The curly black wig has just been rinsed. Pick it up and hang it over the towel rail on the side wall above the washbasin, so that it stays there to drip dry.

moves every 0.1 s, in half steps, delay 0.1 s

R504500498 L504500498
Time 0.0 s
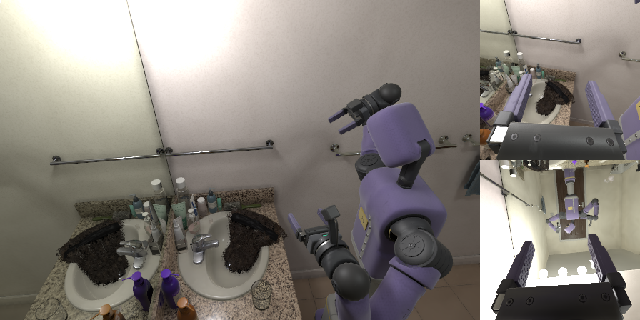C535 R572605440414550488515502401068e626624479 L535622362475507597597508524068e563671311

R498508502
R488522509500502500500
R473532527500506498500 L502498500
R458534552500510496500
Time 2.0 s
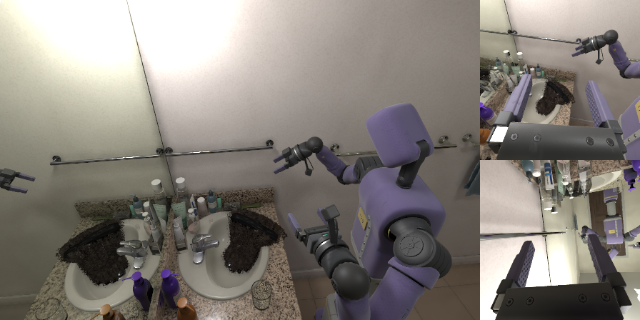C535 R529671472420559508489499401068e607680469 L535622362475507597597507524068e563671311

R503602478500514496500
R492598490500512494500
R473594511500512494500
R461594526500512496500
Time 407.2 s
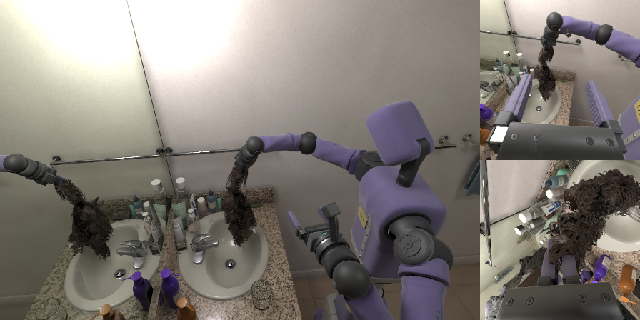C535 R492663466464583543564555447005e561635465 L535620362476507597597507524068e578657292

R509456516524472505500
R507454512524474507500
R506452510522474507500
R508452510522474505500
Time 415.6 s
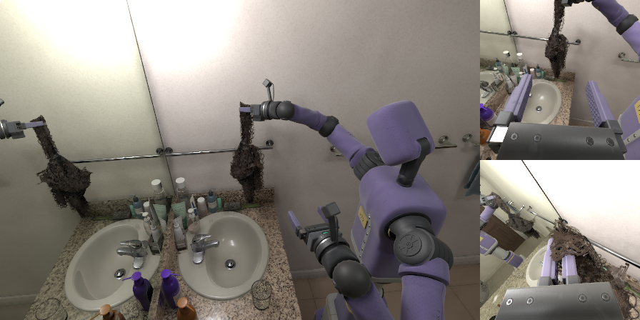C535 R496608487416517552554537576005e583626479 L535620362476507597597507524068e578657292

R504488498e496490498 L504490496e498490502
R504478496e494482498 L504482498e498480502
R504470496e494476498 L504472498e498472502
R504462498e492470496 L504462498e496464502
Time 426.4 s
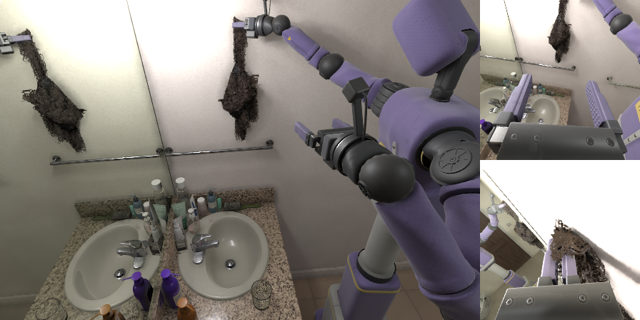C535 R493540523414504551549535580005e576567475 L535561362476507597597507524068e579597292

hold
hold
hold
hold
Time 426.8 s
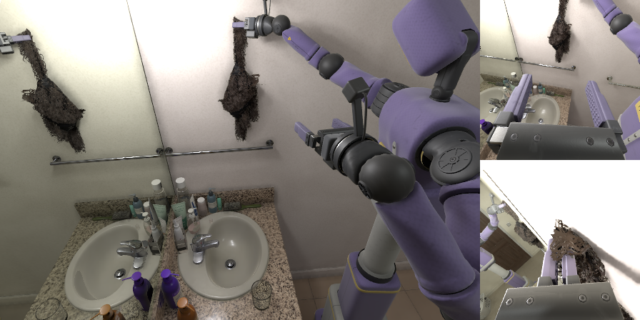C535 R493540523414504551549535580005e576567475 L535561362476507597597507524068e579597292

hold
hold
hold
hold
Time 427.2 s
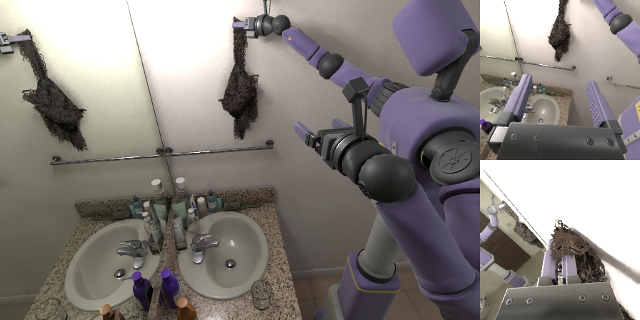C535 R493540523414504551549535580005e576567475 L535561362476507597597507524068e579597292

hold
hold
hold
hold
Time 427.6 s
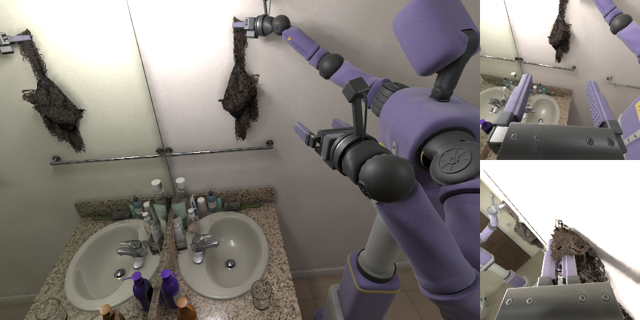C535 R493540523414504551549535580005e576567475 L535561362476507597597507524068e579597292

hold
hold
hold
hold
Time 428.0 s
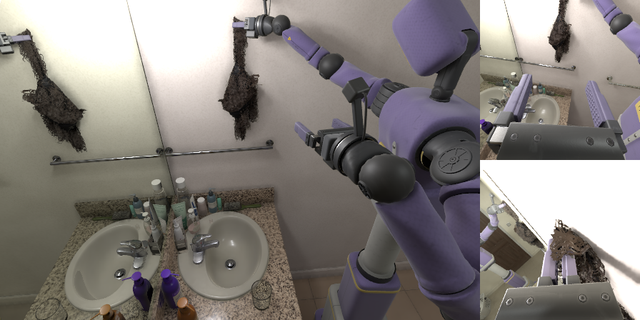C535 R493540523414504551549535580005e576567475 L535561362476507597597507524068e579597292

hold
hold
hold
hold
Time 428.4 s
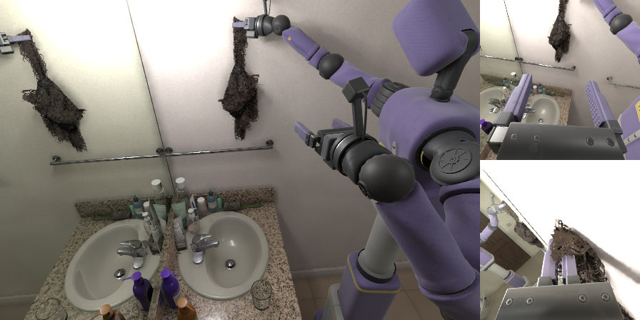C535 R493540523414504551549535580005e576567475 L535561362476507597597507524068e579597292

hold
hold
hold
R506500496 L506500498
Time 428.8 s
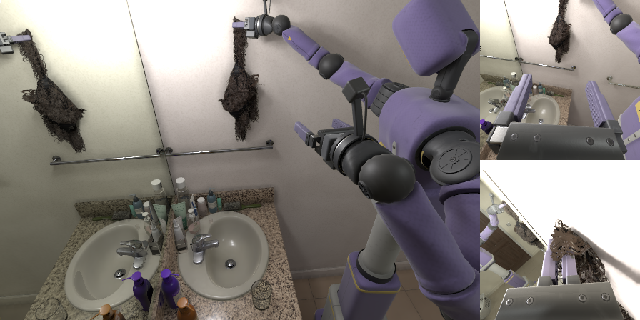C535 R493540523414504551549535580005e576567475 L535561362476507597597507524068e579597292

R506508496e494508496 L506510498e496510502
R504522496e494522496 L504524498e496524502
R504534496e494534496 L504536496e496536502
R506544496e498544500 L504546496e498546502
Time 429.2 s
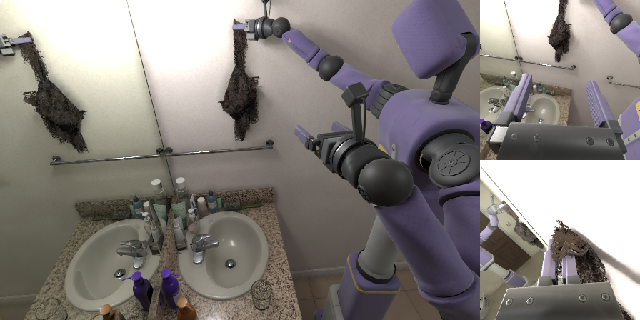C535 R493543523414504551549535580005e576570475 L535564362476507597597507524068e579600292

R506548496e500546500 L506550498e500548502
R506544496e496542498 L506542498e498542502
R506538496e494538496 L504538498e496540502
R504532496e492532494 L504534498e494538502
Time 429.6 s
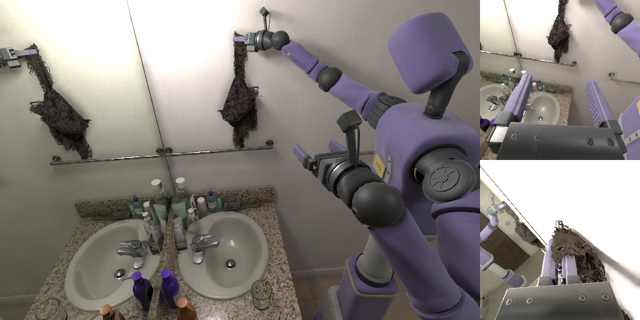C535 R493553523414504551549535580005e577580476 L535574362476507597597507524068e580609292

R504532496e492532494 L504536496e496538502
R504534496e494534496 L504536496e496538502
R506532496e494532496 L504534498e496534502
R506530496e494532494 L506532498e494532500
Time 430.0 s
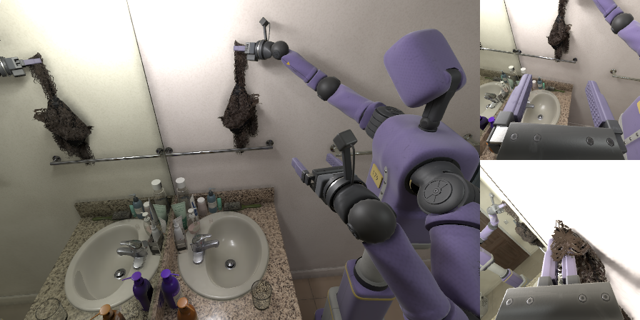C535 R493561523414504551549535580005e577588476 L535582362476507597597507524068e580618292

R506536496e494538494 L506538498e496540500
R504538496e492540494 L504538496e494542502
R504528496e490530492 L504528496e490534502
R504512496e490516490 L504514496e490520502
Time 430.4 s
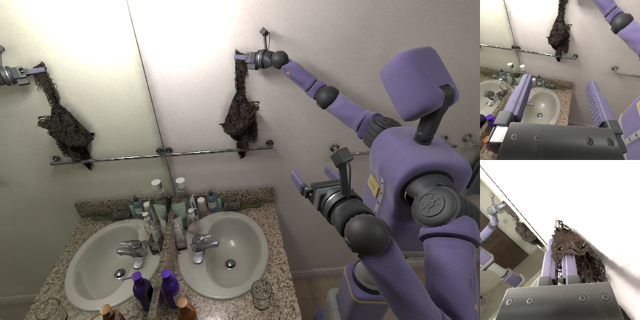C535 R493569523414504551549535580005e577596476 L535591362476507597597507524068e579626291

hold
hold
hold
hold
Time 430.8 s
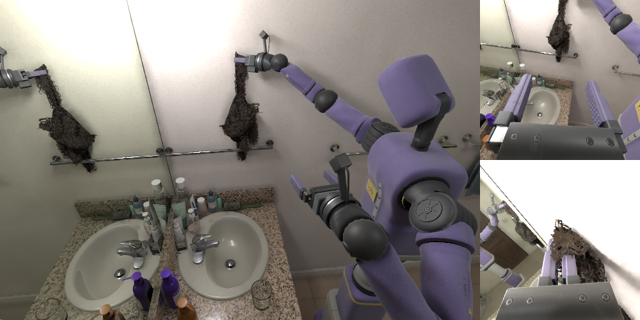C535 R493571523414504551549535580005e576598475 L535592362476507597597507524068e579628291

hold
hold
L504500498
hold
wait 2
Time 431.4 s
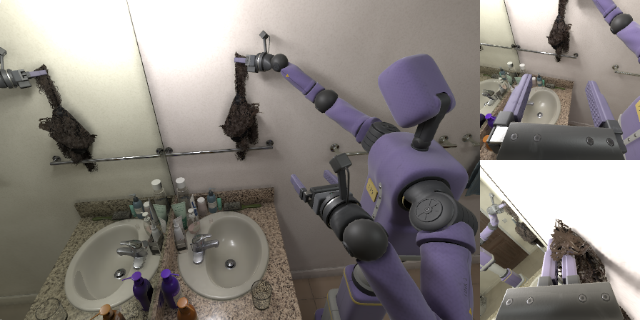C535 R493571523414504551549535580005e576598475 L535592362476507597597507524068e579628291

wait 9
R507486480
R510474461
R511472439
R510474425
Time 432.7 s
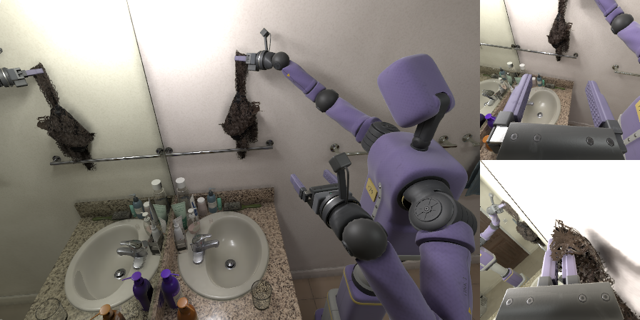C535 R494568519414504551549535580005e577598476 L535592362476507597597507524068e579628291

R507484438
R504494462
R500498508
R501498552
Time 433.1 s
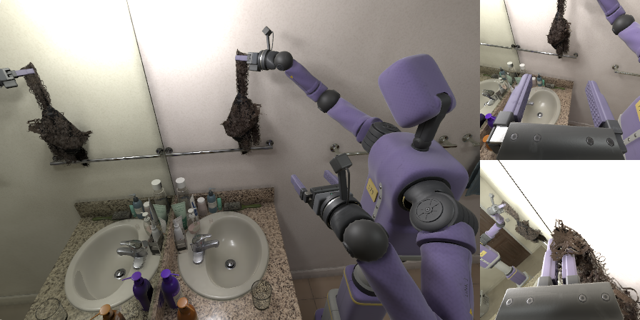C535 R495565508414504551549535580005e579599477 L535592362476507597597507524068e579628291

R499498570
R501500566
R504512538
R506526508
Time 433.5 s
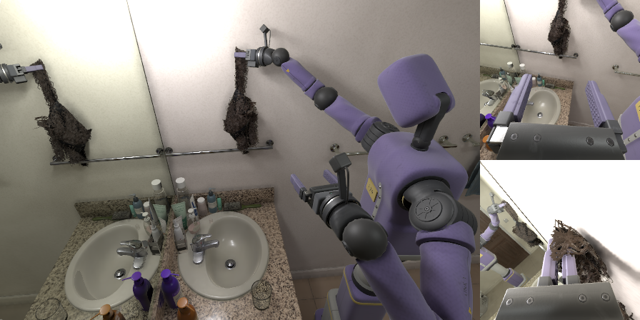C535 R493566523414504551549535580005e575595474 L535592362476507597597507524068e579628292

R506544496
R506554496
R506538498
hold
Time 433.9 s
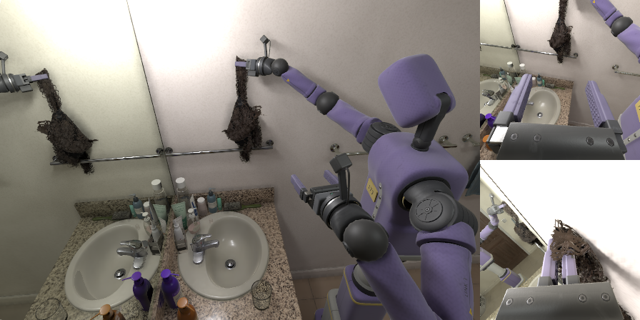C535 R494576523414504551549535580005e578601477 L535592362476507597597507524068e579628291

hold
hold
hold
hold
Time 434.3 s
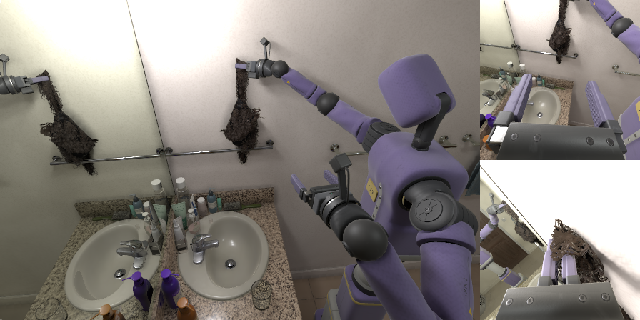C535 R494577523414504551549535580005e579602478 L535592362476507597597507524068e579628292

hold
hold
hold
hold
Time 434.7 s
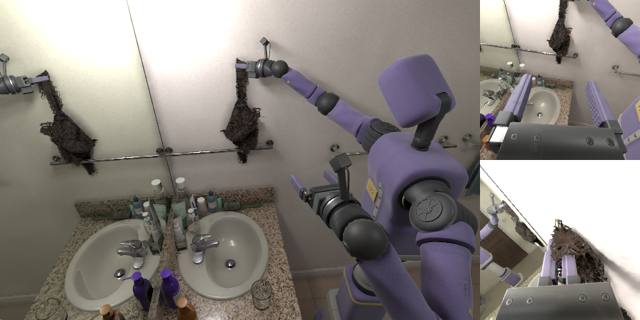C535 R494577523414504551549535580005e579602478 L535592362476507597597507524068e579628292

hold
hold
hold
hold
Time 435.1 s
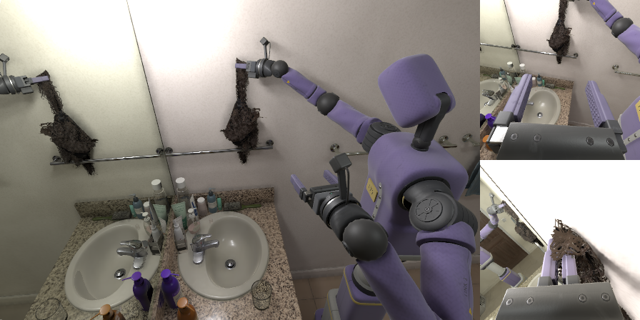C535 R494577523414504551549535580005e579602478 L535592362476507597597507524068e579628292

hold
hold
hold
hold
